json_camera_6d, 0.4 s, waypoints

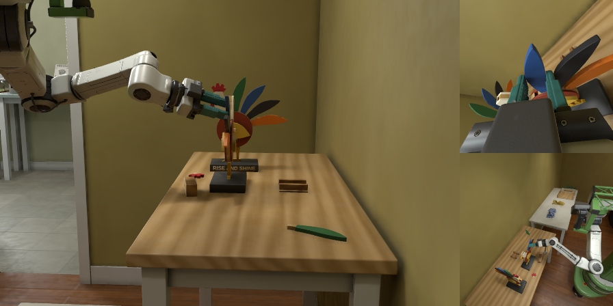R -19 -121 1366, 91 25 32, -4 84 -54, 32. Base. Camera 1175, 0 -98 -19
{"arm": {"position": [-0.019, -0.121, 1.366], "rotation": [0.404, -0.484, -0.776, -0.043, 0.837, -0.545], "gripper": 0.032}, "base": [0.000, 0.000, 0.000]}

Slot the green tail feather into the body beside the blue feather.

{"arm": {"position": [-0.018, -0.121, 1.365], "rotation": [0.406, -0.486, -0.774, -0.044, 0.836, -0.548], "gripper": 0.046}, "base": [0.000, 0.000, 0.000]}
